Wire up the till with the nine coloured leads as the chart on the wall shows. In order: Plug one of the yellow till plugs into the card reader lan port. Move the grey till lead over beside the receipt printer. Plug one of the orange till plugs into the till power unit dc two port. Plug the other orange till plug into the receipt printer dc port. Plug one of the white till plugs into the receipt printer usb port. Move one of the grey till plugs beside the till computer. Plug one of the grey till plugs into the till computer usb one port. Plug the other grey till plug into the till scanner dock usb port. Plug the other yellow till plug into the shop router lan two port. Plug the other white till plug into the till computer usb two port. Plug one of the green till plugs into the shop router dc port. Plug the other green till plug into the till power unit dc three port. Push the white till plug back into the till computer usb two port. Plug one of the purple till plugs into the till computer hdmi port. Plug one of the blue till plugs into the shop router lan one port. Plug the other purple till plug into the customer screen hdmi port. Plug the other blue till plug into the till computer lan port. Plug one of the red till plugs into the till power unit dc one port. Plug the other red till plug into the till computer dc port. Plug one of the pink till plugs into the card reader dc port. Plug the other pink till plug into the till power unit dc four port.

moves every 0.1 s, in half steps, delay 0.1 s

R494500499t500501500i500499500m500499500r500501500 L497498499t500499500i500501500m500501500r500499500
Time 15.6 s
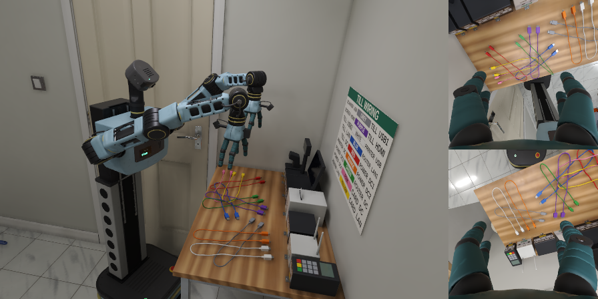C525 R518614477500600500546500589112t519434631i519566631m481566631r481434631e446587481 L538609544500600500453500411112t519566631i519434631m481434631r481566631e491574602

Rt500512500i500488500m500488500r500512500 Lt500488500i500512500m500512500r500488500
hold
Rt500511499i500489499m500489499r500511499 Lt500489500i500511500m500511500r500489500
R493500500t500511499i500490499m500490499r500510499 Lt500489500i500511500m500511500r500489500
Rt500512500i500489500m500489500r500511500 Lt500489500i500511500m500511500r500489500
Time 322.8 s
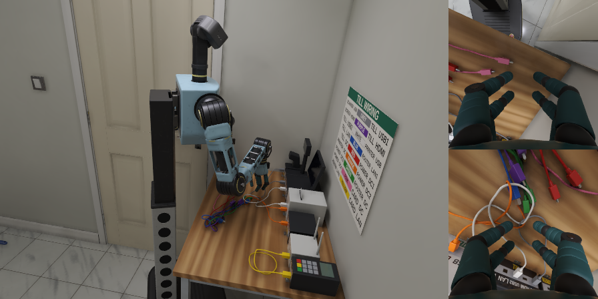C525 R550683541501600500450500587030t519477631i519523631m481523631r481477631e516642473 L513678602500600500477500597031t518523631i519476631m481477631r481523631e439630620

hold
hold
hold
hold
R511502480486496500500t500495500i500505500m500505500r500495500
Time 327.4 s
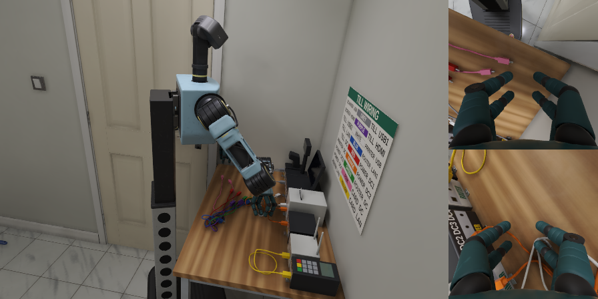C525 R557694503503585448435542564033t519475631i519525631m481524631r481475631e540626460 L513678603500600500477500597031t518523631i519476631m481477631r481523631e438630620

R496474505506502501500t500506498i500491498m500491498r500509498
R492450530520502501500t500501500i500499500m500500501r500501500
R479428551537502501500t500506498i500492498m500492498r500507498
R459434570548498503500t500498501i500502501m500502501r500498501
R437460588551490504500
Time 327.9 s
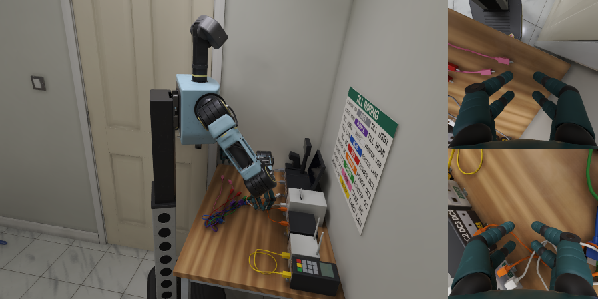C525 R554685509503593463435530570023t519480630i519519630m481519630r481480630e540624455 L513678602500600500477500597031t518523631i519476631m481477631r481523631e439630620

R423490600548484506500t500497501m500504501
R414508608546478507500
R421514604542478508500
R430512592537480508500i500501500
R448510565528484505500
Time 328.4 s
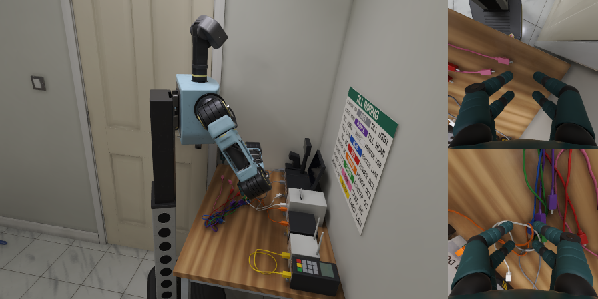C525 R539685530501600492426506566029t519477631i519523631m481523631r481477631e536629458 L513678603500600500477500597031t518523631i519476631m481477631r481523631e439630620

R467504537
R486502515508496502500
hold
hold
hold
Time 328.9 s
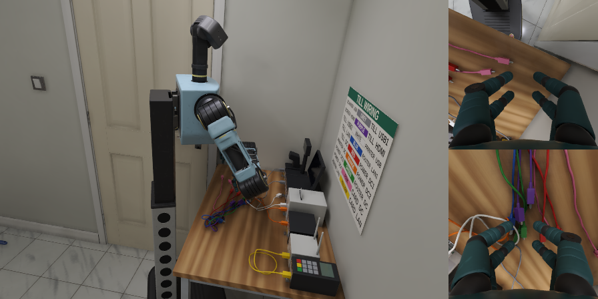C525 R536686535500600500423500564030t519477631i519523631m481523631r481477631e535630459 L513678602500600500477500597031t518523631i519476631m481477631r481523631e439630620

R496504508494500516500
R494508516485502535500
R493514525479504551500
R491518528477506558500
R493528525483506549500
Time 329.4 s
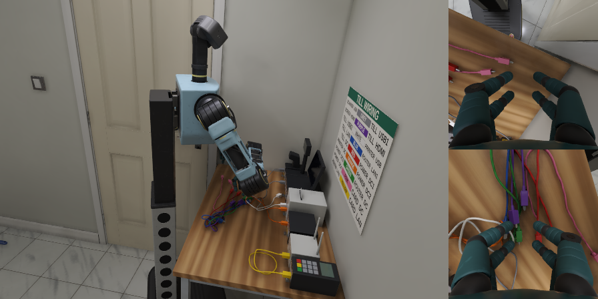C525 R534688538477597490425489566030t519477631i519523631m481523631r481477631e537631468 L513678602500600500477500597031t518523631i519476631m481477631r481523631e439630620

R494538519488502532500
R501534519496496515500
R508520526502488503500
R515508536507482495500
R516504545510478493500
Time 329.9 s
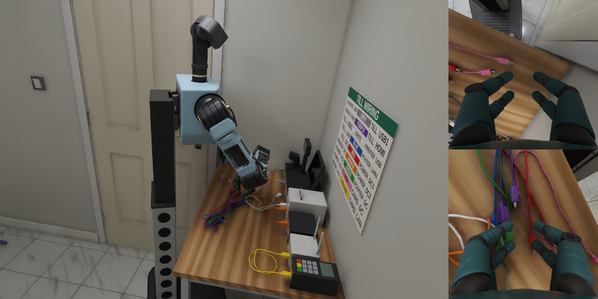C525 R535693545465592485424481562030t519477631i519523631m481523631r481479630e537632478 L513678602500600500477500597031t518523631i519476631m481477631r481523631e438630620

R515504550510476493500
R514500551510476493500r500498501
R509500548510478493500r500499500
R507496541510478493500
R507482524510484490500
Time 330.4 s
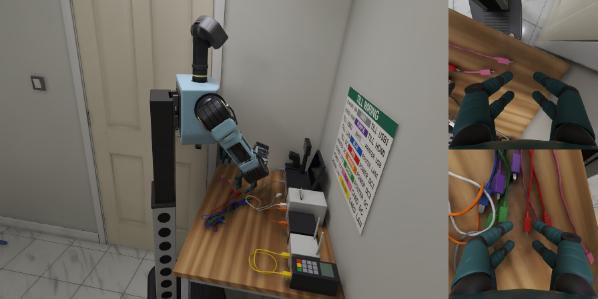C525 R538694554470594485415481549030t519477631i519523631m481523631r481477631e539630488 L513678603500600500477500597031t518523631i519476631m481477631r481523631e438630620

R507470507511486485500
R511470488516488474500
R513478476519486465500
R512488472523486462500
R511492473520488466500
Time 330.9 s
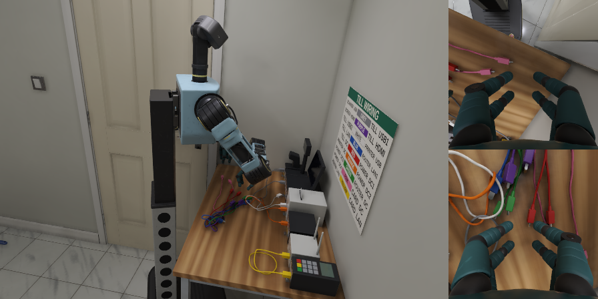C525 R541689553492600496407494537030t519477631i519523631m481523631r481477631e541629480 L513678603500600500477500597031t518523631i519476631m481477631r481523631e438630620

R507494483516492477500
hold
R501498497
hold
hold
